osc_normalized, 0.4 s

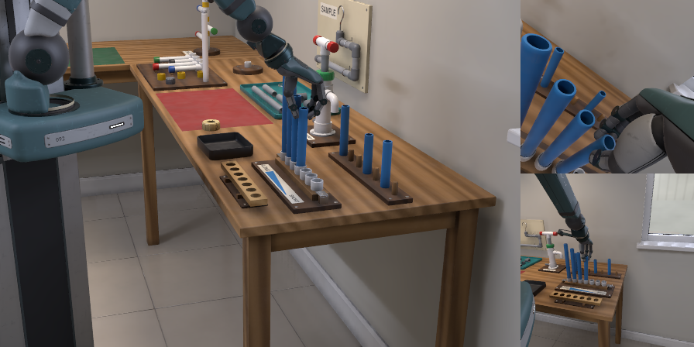R 340 480 977, -6 5 -100, 62 79 0, 13, tips 15 32 124, 24 59 126, 7 62 125. Base. Camera 1358 -743 1408, -64 68 -34, 73 69 0

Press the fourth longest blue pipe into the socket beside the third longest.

[-0.014, 0.010, -0.007, -0.016, -0.026, 0.050, 1.00, 0.000, 0.000, 0.000, 0.000, 0.000, 0.000, 0.000, 0.000, 0.000, 0.000, 0.000, 0.000]
